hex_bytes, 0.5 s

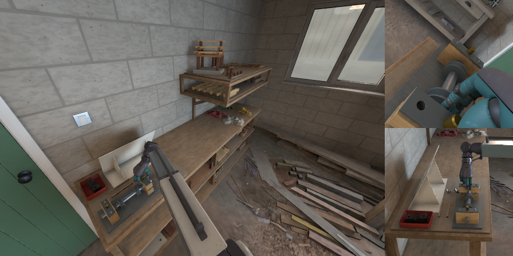R -323 768 588, 0 100 0, -67 0 -75, 39, tips 15 16 122, 24 69 123, 6 69 123, -8 28 65, -17 31 56. Base. Camera 1684, 0 53 85, 100 0 0

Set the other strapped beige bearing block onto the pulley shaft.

7F97FA8A4800800800BEB800800800800800800800800800800800800800800800800800800
